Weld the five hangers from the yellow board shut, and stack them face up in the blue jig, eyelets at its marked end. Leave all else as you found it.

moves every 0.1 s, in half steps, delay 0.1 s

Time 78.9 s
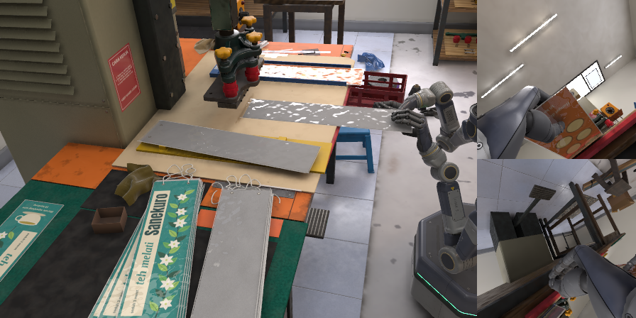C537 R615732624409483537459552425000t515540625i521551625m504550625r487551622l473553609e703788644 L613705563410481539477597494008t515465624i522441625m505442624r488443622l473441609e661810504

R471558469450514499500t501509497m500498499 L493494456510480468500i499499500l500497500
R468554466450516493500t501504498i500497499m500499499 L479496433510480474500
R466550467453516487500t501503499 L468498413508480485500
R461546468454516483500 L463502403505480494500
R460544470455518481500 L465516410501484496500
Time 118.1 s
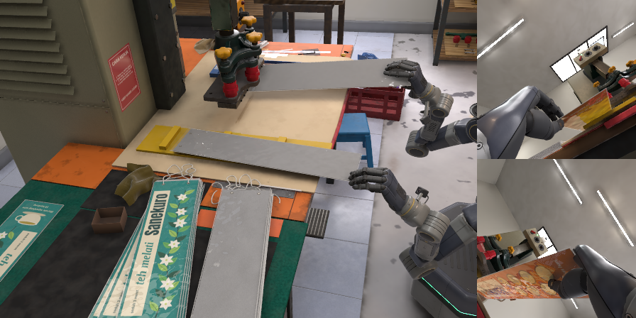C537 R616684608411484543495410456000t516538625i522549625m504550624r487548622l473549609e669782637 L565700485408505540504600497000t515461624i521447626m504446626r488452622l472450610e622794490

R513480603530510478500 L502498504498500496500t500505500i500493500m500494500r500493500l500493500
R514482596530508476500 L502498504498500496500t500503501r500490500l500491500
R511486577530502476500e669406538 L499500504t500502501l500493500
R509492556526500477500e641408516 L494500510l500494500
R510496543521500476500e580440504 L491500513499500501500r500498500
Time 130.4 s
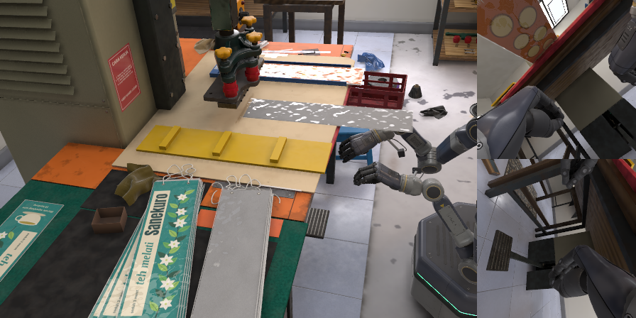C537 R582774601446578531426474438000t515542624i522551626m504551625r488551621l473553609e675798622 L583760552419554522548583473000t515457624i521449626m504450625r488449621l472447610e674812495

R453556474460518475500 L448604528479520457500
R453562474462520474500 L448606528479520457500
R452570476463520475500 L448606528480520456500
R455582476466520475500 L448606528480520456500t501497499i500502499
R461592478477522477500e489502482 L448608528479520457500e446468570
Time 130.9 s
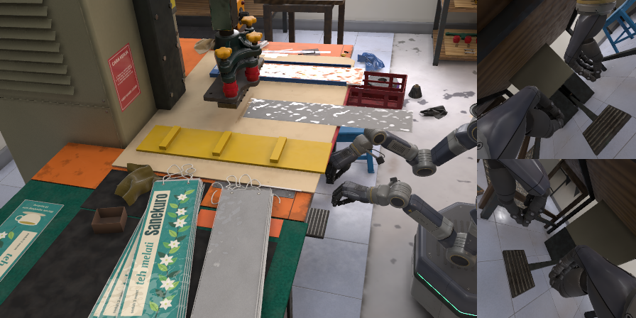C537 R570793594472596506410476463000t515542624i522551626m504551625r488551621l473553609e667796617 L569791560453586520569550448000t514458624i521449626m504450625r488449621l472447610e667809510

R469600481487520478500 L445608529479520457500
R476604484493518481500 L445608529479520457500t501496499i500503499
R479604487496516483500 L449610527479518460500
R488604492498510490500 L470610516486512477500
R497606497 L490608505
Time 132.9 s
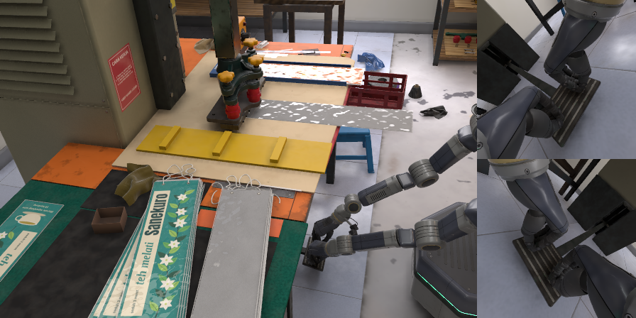C537 R561877589489599499402489482000t513543624i521547624m504548623r488550621l473553609e662798602 L555877569492599507570511429000t514458624i521453624m504453623r488450621l472447610e640798519

hold
R516536501
hold
hold
hold
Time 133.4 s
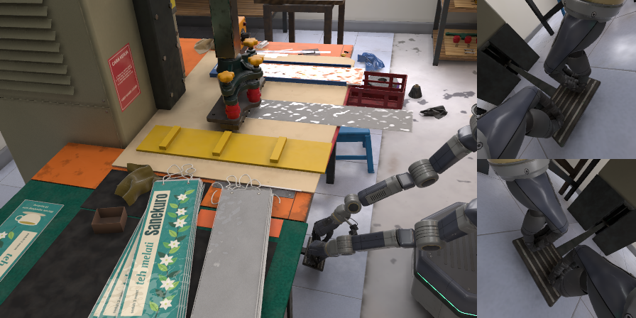C537 R561877589489599499402489483000t513543624i521547624m504548623r488549621l473553609e661798602 L555877569492599507570511429000t514458624i521453624m504453623r488450621l472447610e640798519

L512542489
hold
hold
hold
hold
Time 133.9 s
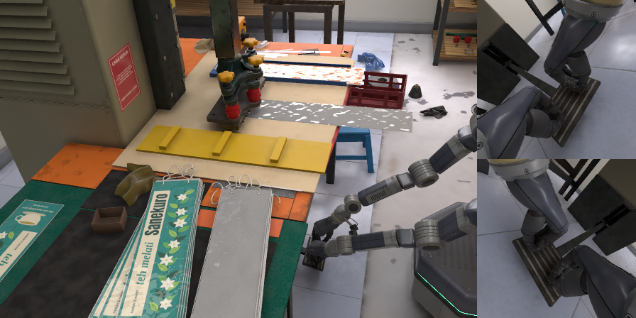C537 R561877589489599499402489483000t513543624i521547624m504548623r488549621l473553609e661798602 L555877569492599507570511429000t514458624i521453624m504453623r488450621l472447610e640798519

hold
hold
hold
hold
hold
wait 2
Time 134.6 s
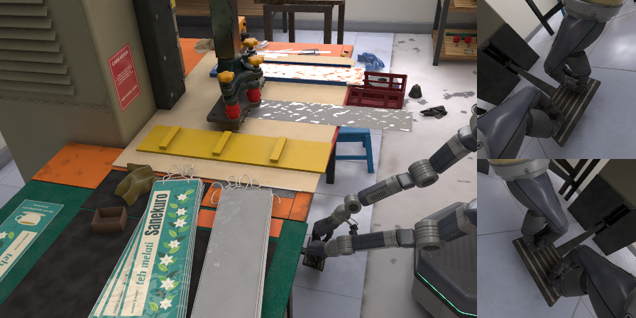C537 R561877589489599499402489483000t513543624i521547624m504548623r488549621l473553609e661798602 L555877569492599507570511429000t514458624i521453624m504453623r488450621l472447610e640798519

hold
hold
hold
R516532501 L512538489
R516512501 L512518489
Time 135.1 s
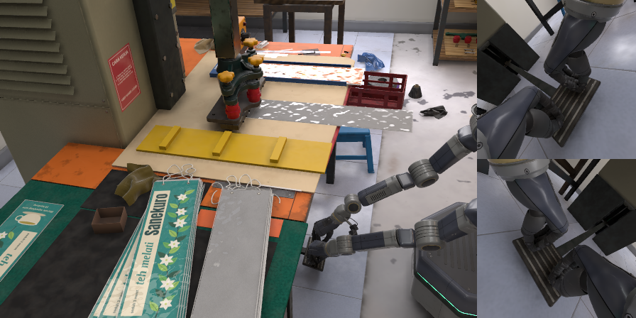C537 R561877589489599499402489483000t513543624i521547624m504548623r488549621l473553609e661798602 L555877569492599507570511429000t514458624i521453624m504453623r488450621l472447610e640798519

R514486499e524510516 L512492489e523508504
R514454499 L511460491
R510428501 L508434491
R507410501 L504416493
R504392501 L503400494
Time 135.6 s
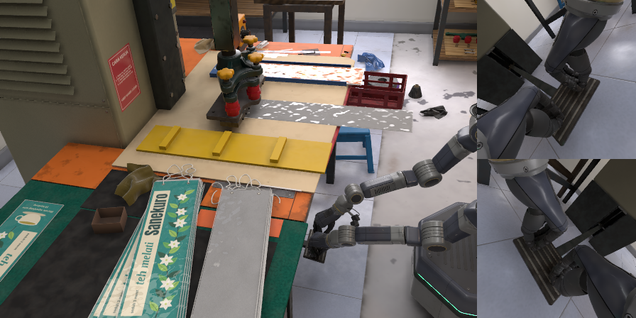C537 R562861589491600498402491482000t513544623i522549625m504550624r488551621l473553609e668801606 L556861568494600507570509429000t514457624i522451625m504452624r488449621l472447610e647801520

R501390501 L501398496
R501392501i498490496 L501398496e500488518
R503390500 L504398496t503486495e494484524
R507392501501502501500t503515494 L506398490501500501500t503487495e495488517
R523400502502506513500t503509496i499494497m500500499r500503500l499503500 L519404458518504510500t502494497i499504498m500499499r500497500l500497500e516512488
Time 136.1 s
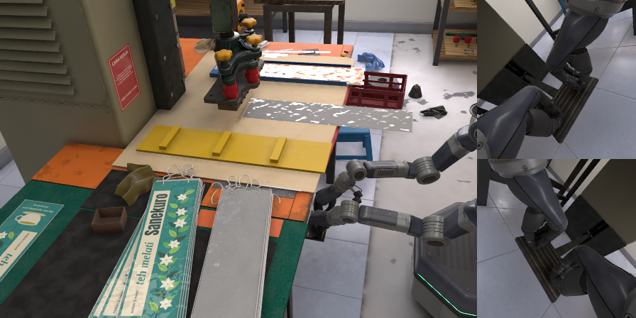C537 R562831589490600499402490483000t513545623i521551626m504550624r488551621l473553609e667800609 L556830567493600507569510429000t514454623i522449626m504450625r488449621l472447610e648799525

R541404502503512527500t502497500i500504500m500506501r499508500l499507500 L530404425534506522500t501505500i500495500m500493501r500492501l499492500
R551406503503516535500t502488501i500509500m500510501r500507500l500507500 L535400410541506526500t501513501i500490501m500491501r500489500l500490500
R551410503502516537500i500511501m500508501r500508500l499507500 L536402409543508527500t501513501i500489501m500493500r500492500l500495499
R550412501503516535500i500507500m500506501l500506500 L536404406544508529500i499492500m500492500r500494500l501494500
R550410501505516537500t500496501 L534406407544508529500i499497499
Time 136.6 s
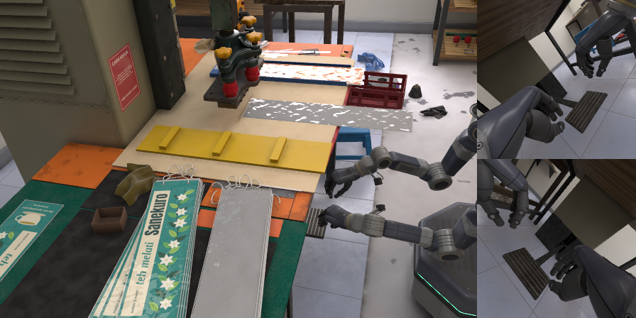C537 R573805589464593504407464494010t515535624i521560626m504559625r488559621l472561609e679806606 L563804548474588540559547434011t515466624i522439626m504442625r488439621l472439609e656806514

R550412501505516537500 L535406410543508527500e508510473
R550414501503516535500 L535404410543506527500l500499500e498504485
R548414500503516535500 L533402412541504526500e484498494
R547416502503516535500 L531402415537504525500
R547416502503516535500 L527398422533502524500
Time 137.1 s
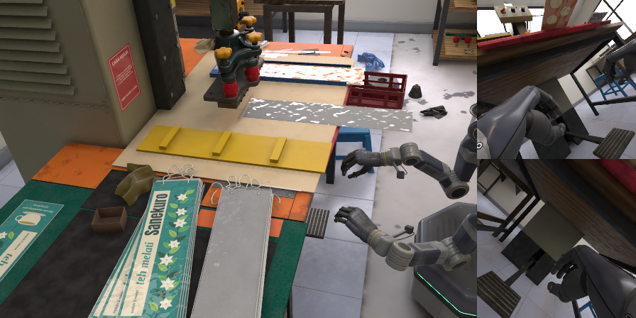C537 R584782590438577514423437505014t515532625i521561626m504561626r488561621l472564609e693811597 L570779527460560569541579455017t515469624i521438625m504437625r488437622l473435610e657808507

R548416500503516535500 L526394426528498520500
R548416500505516534500 L525390433524494516500
R548418500505514534500 L519386442516492512500
R548418500506514532500 L513380453507486507500e402450501
R547418499506514532500 L508374461499478501500e392436492
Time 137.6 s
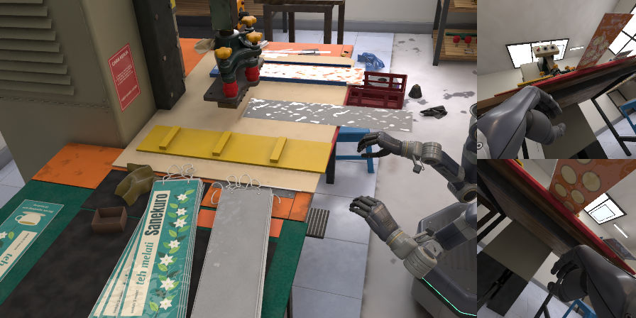C537 R597758591419552526449415512014t515532625i521561626m504561626r488561621l472564609e700812592 L576748508449534579526594477017t515469624i521438625m504437625r488437622l473435609e639802509

R548418500506514529500 L502370477488472492500e381416474
R549418499507514528500 L495366490478466486500e374388458
R549418499509512526500 L490364496473464482500e382364449
R551418497510510525500 L485368502475464480500e406352443
R547418496511510523500e439488518 L474380511478470483500e438372431
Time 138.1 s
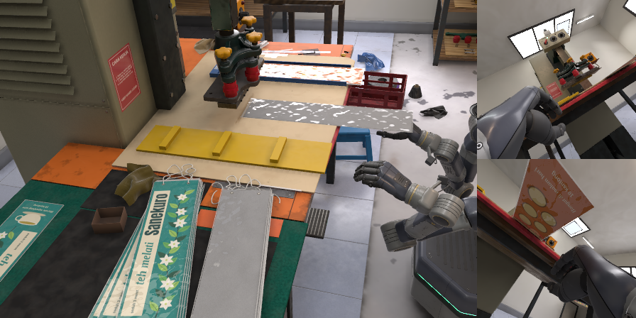C537 R610734591412526540476404510014t515532625i521561626m504561626r488561621l472564609e695812594 L575712501434549557541587473017t515469624i521438625m504437625r488436622l473435609e606775500

R539420495510508522500e420480520 L466396520482478487500e463400427
R529422494510506519500 L464426522490486491500e482428454
R522426493508504518500 L469452520497494495500
R514440494506502514500 L481476515500498497500
R508458494505500507500
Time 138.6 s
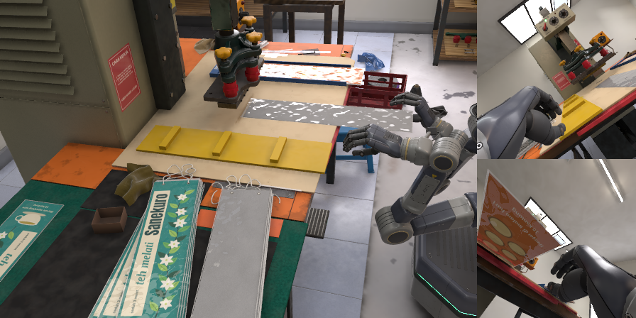C537 R620709589412503547497400502014t515532625i521561626m504561626r488561621l472564609e673805598 L565688504432565535557576470017t515469624i521437625m504437625r488436622l473435609e596748487

R503478497502500504500 L501498501
R501492499
hold
hold
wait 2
R501502501 L501500501
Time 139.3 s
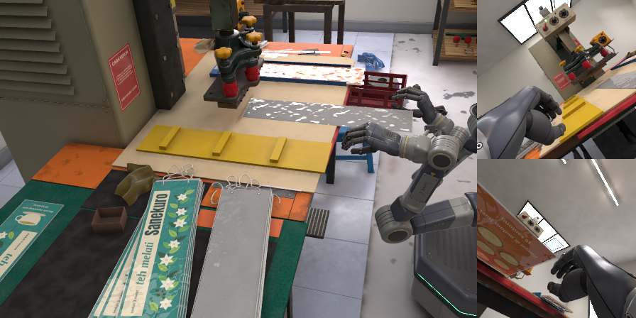C537 R620705588412500547500400500014t515532625i521561626m504561626r488561621l472564609e665802598 L565688505432564535557576470017t515469624i521437625m504437625r488436622l473435609e596747487

hold
hold
hold
R496498483500496500500
R488498462501492501500
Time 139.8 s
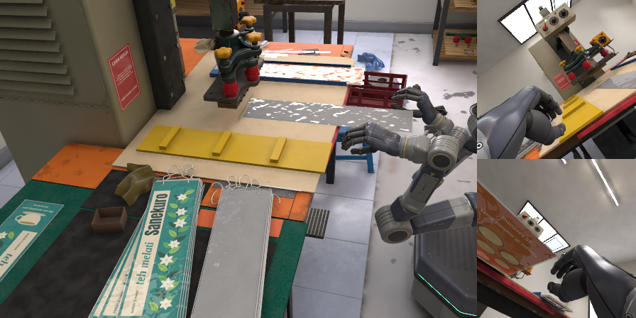C537 R620705589412500547500400500014t515532625i521561626m504561626r488561621l472564609e666802598 L565688505432564535557576470017t515469624i521437625m504437625r488436622l473435609e596748487

R481500440501488501500
R476500428501486499500
R473498431501486499500
R474500439503488500500
R474500448506490500500
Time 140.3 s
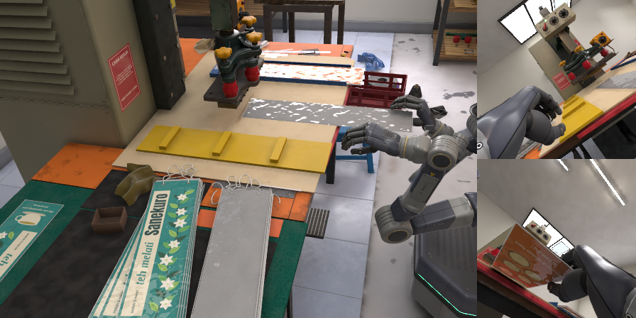C537 R614705572407500538500400499014t515532625i521561626m504561626r488561621l472564609e660799593 L565688505432564535557576470017t515469624i521437625m504437625r488436622l473435609e596748487

R478500456504492498500
R487498475503494500500e499500486
Re520512478
R501500501e529518470
R501500501500500500500e528518469
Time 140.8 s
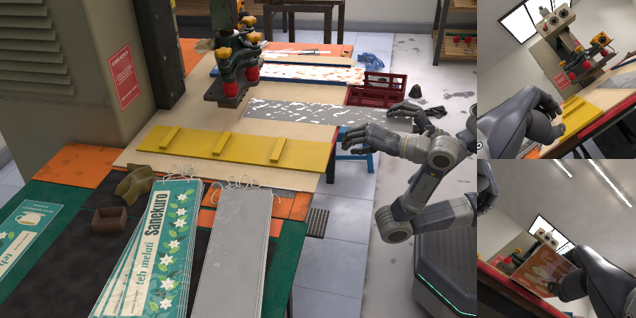C537 R609705563405499532499400496014t515532625i521561626m504561626r488561621l472564609e659799588 L565688505432564535557576470017t515469624i521437625m504437625r488436622l473435609e596748487

R500500497t500507500i500495500m500494500r500496500l500495500e521512473
R494500489501498499500e509504484
R492498485503496500500t500507500i500494500m500494500r500496500
R497498492503498500500t500506500i500494500m500494500r500495500l500495500
R501500499504500498500t500502500i500494500m500495500l500495500
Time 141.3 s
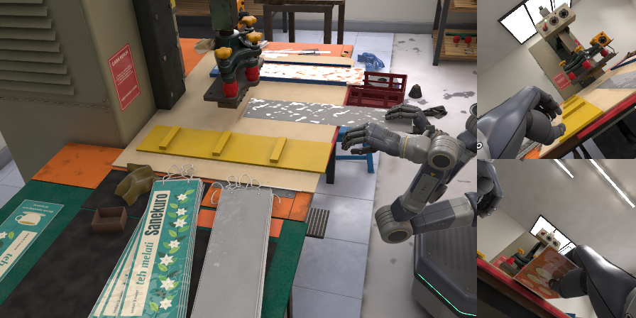C537 R608705561405500531498400495004t515538625i521557626m504556626r488558621l472560609e663801583 L565688505432564535557576470017t515469624i521437625m504437625r488436622l473435609e596748487

R503500500506500500500t500505498i500498499m500499499r500492500l500492500
R501498501506500500500t501512495i500496497m501498498
R501498501504500498500t502520492i499493496m501497497
R503494503504500501500t502520492i499491496r500497499
R504484504507500507500i499490496r501497498
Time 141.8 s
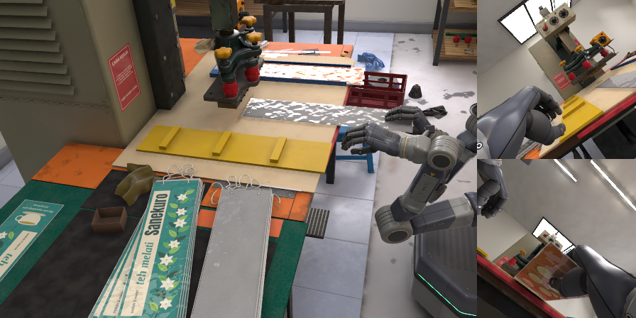C537 R607705560405500530497401490000t515542624i521554625m504553625r487551622l472551609e663801583 L565688505432564535557576470017t515469624i521437625m504437625r488436622l473435609e596748487

R508470512512502513500m500496498r501496498
R510456531518504519500r501497499
R515448559521506516500t501517493r500498499
R521452591519510509500
R523458612516512503500e482480580
